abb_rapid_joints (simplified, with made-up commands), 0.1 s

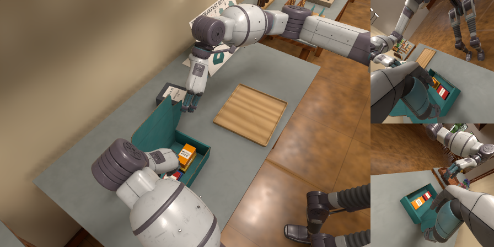R joints 101 48 -65 99 94 -72 -46, 758 -159 240, 23 -9 -97, 4 100 -8, 58, tips 21 19 153, 30 97 154, 6 97 155. L joints 94 32 -46 75 97 -104 -93, 801 168 239, 22 -9 -97, 63 77 8, 58, tips 21 -19 153, 30 -97 155, 6 -97 155. Torso joints 445. Base. Camera 663 499 942, 11 -61 -79, -98 -18 1
T_ROB_R: MoveAbsJ [100.7,48.1,-65.1,98.8,93.6,-71.9,-45.8], v10, fine, tool0;
T_ROB_R: g_MoveTo 58.1;
T_ROB_R: Set_thumb [21.0,18.9,153.5];
T_ROB_R: Set_index [30.2,97.2,154.5];
T_ROB_R: Set_middle [5.7,97.4,154.8];
T_ROB_L: MoveAbsJ [94.1,31.7,-46.0,75.2,96.8,-104.3,-92.5], v10, fine, tool0;
T_ROB_L: g_MoveTo 57.8;
T_ROB_L: Set_thumb [21.1,-19.0,153.0];
T_ROB_L: Set_index [30.1,-97.0,154.8];
T_ROB_L: Set_middle [5.8,-97.3,154.7];
Set_torso [445.2];
Set_base [0.0,0.0,0.0];

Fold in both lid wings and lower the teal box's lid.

T_ROB_R: MoveAbsJ [101.9,44.3,-65.8,94.1,94.1,-74.7,-53.0], v200, fine, tool0;
T_ROB_R: g_MoveTo 59.2;
T_ROB_R: Set_thumb [21.0,18.7,153.5];
T_ROB_R: Set_middle [5.7,97.3,154.8];
T_ROB_L: MoveAbsJ [98.8,25.4,-49.5,64.8,93.5,-105.3,-103.6], v500, fine, tool0;
T_ROB_L: g_MoveTo 59.6;
T_ROB_L: Set_thumb [21.1,-18.2,153.0];
T_ROB_L: Set_index [30.1,-97.5,154.8];
T_ROB_L: Set_middle [5.8,-97.8,154.7];
Set_base [-0.1,0.2,0.0];
